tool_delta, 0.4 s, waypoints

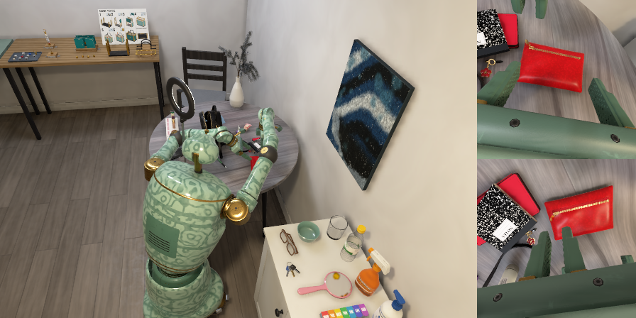R 202 1187 1428, -1 100 0, 4 0 -100, 16. L 123 1212 1378, 76 65 4, 4 2 -100, 88. Base. Camera 1306, 3 68 74, 100 -5 0

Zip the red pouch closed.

done
